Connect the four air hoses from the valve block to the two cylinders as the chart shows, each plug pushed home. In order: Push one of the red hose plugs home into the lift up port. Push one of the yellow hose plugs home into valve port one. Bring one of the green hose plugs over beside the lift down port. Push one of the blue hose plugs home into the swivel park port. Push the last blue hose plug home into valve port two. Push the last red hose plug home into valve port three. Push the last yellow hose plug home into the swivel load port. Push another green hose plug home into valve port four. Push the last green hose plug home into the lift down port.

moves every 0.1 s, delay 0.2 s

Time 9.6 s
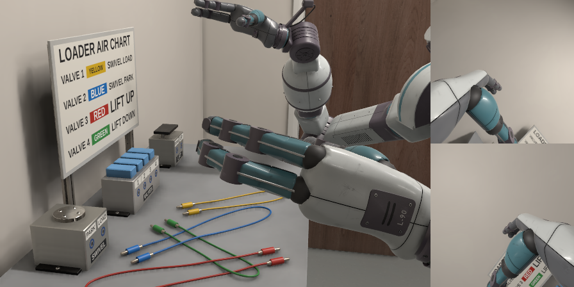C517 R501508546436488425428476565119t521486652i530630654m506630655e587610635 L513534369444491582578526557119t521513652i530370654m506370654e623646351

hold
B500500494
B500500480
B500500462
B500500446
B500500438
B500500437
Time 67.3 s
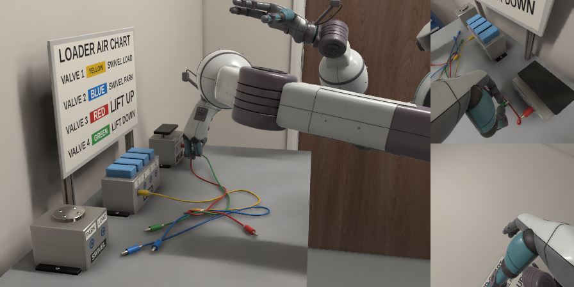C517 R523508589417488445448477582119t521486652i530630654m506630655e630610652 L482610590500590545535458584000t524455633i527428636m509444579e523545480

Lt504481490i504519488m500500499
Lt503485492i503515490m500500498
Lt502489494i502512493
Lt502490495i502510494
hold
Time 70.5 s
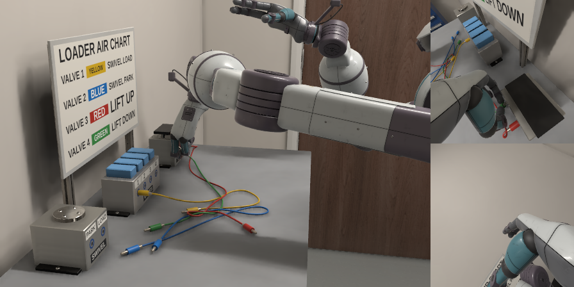C517 R523508589417488445448476582119t521486652i530630654m506630655e630610652 L474610591498589545529457586000t522456634i529428636m509444578e524548484

L513501501498490493500t501494499i498506499
L509501501499493495500
Lt500495500i500505500
Lt500497500
L499500500t501499499i501502499m500500499
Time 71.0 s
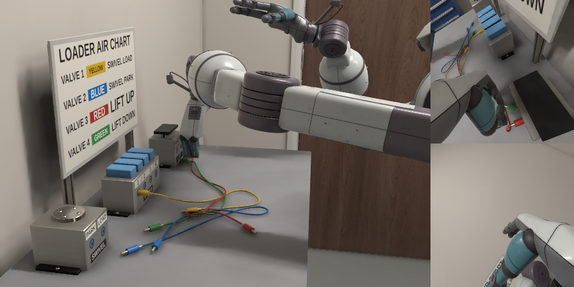C517 R523508589417488445448477582119t521486652i530630654m506630655e630610652 L480610591499590543510458590000t524452633i527433635m509446593e526549489

L498500500t501496498i501505498m500501496
L496500500t501498499i501503499
L493499499m500500496
L492498499i500502499m500500497
L492498499m500499497
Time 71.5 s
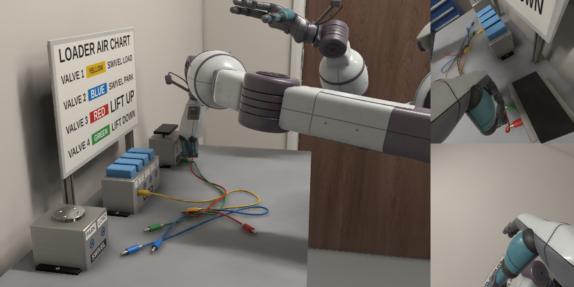C517 R523508589417488445448476582119t521486652i530630654m506630655e630610652 L479610591500590543510458590000t524451633i528435636m509447589e526549489

L493499500m500499497
L493500500
L495500501t500499499i500501499
L496500501
L497500500
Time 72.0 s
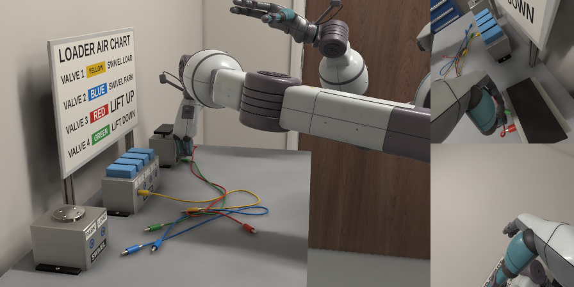C517 R523508589417488445448476582119t521486652i530630654m506630655e630610652 L475610590500591543510458590000t524451633i528435636m509445585e526549491

hold
hold
hold
L499498489499498501500
L498496477498496502500t500502500i500497500m500500502
L497494464498493504500t500508500i499491500m500500503
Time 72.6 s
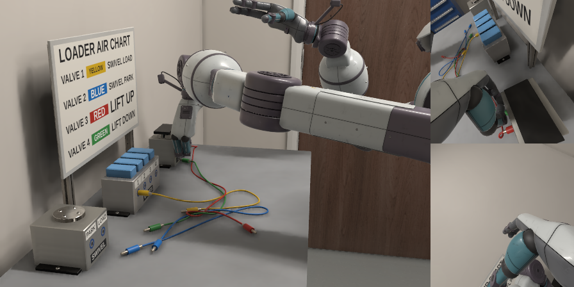C517 R523508589418488445448476582119t521486652i530630654m506630655e630610652 L474610590500590543510458590000t524451633i528434636m509445585e527550491

L497493457497490506500t500511500i499487500m500498505
L497492453497488509500t500510500i498489500m500499504
L498492454498487512500m500501505
L499494456499487513500
L499494458499486513500t501500500m500501502
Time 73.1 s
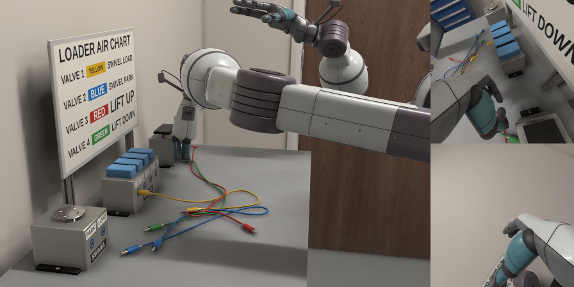C517 R523508589418488445448476582119t521486652i530630654m506630655e630610652 L472607572485591538501462592007t524461633i527423635m509444590e521545473

L499494458500486513500
L498495457501486513500i500501500
L497494452502486510500
L496492448502486506500t499500500e500491457
L494491445502487502500
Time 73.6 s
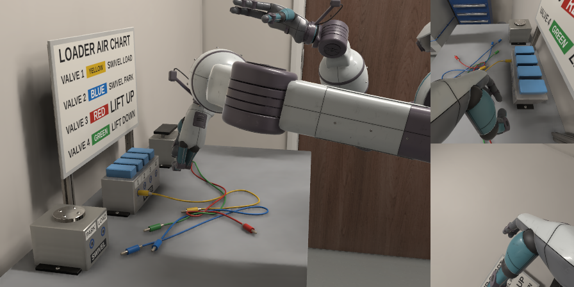C517 R523508589418488445448476582119t521486652i530630654m506630655e630610652 L470603550454583532489459591009t525463633i526421635m509446593e518540451

L494491445502488500500
L494492445502488498500e506488457
L494491445501489497500e510478460
L493489445498491493500e510483463
L492490447496493488500e508491470
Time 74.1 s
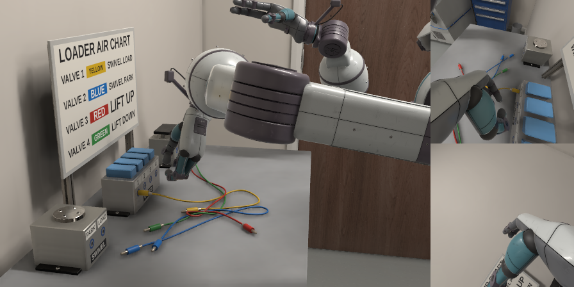C517 R523508589418488445448476582119t521486652i530630654m506630655e631610652 L468599521443579524471454584009t524462633i526421635m509446593e519536428

L491493452494494484500e507488483
L491496457493495482500e507484492
L492499461493496482500e505483501
L492502462492496482500e503487505
L492507461492495482500e502489508
